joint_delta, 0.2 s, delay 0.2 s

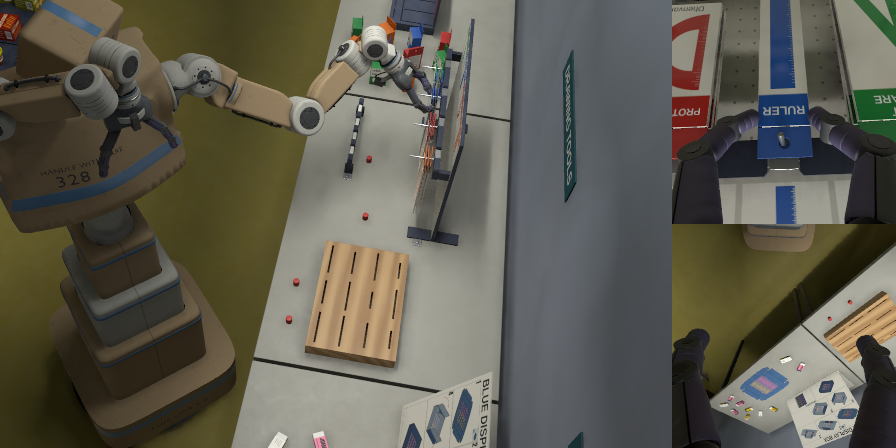R joints 156 -18 -124 50 63 107 -152, 253 49 537, 9 0 -100, 0 100 0, 126, tips 0 -74 146, 0 74 147. L joints 35 45 91 78 -41 -91 -103, 213 860 246, 47 53 -70, -74 67 1, 41, tips 0 29 146, 0 -29 146. Torso joints 577. Base. Camera 1239 -230 1729, -45 36 -82, 54 84 7

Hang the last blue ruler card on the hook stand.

L500500500500500500500501t500502500i500498500 B500500500
